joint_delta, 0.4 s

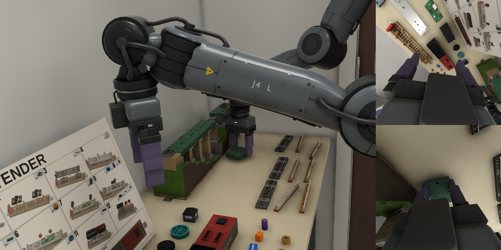R joints 24 -8 39 56 49 -63 38, 445 -401 21, 0 0 -100, -88 47 0, 53. L joints 13 5 -5 101 15 -114 25, 489 262 265, 0 0 -100, 57 -82 0, 94. Torso joints 717. Base. Camera 237 782 516, 30 -90 -31, -95 -29 -9

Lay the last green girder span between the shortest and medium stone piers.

R475549343605683341407491
